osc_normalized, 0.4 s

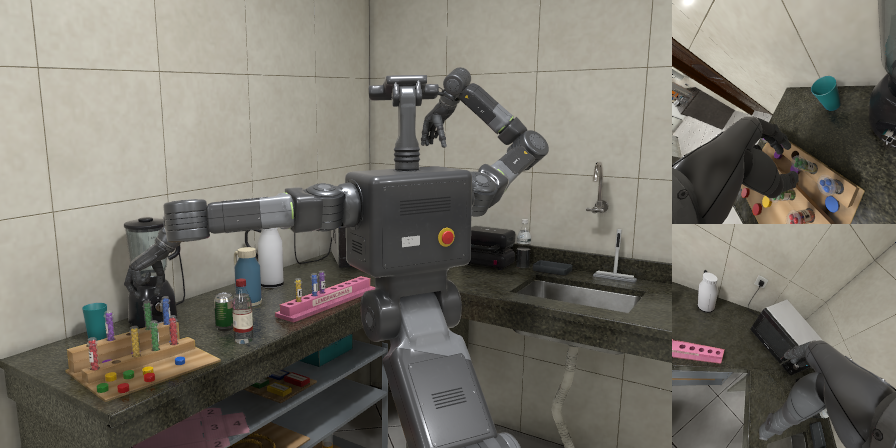R 390 -328 540, 0 0 -100, 100 0 0, 96, tips 15 -12 123, 21 106 124, 4 106 125, -13 107 122, -28 104 102. L 352 617 172, 0 -1 -100, -15 -99 1, 34, tips 15 -23 125, 24 -71 126, 7 -71 125, -10 -40 66, -22 -39 60. Base. Camera -1372 790 681, 90 -39 -19, -40 -92 -1

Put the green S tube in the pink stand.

[0.000, 0.000, 0.000, 0.000, 0.000, 0.000, -1.00, 0.000, 0.000, 0.000, 0.000, 0.000, 0.000, 0.000, 0.000, 0.000, 0.000, 0.000, 0.000, 0.000, 0.000, 0.000, 0.000, 0.011, -0.003, 0.004, -0.009, 0.001, 0.30, 0.000, 0.000, 0.000, 0.000, 0.000, 0.000, 0.000, 0.000, 0.000, 0.000, 0.000, 0.000, 0.000, 0.000, 0.000, 0.000, 0.000, 0.000]
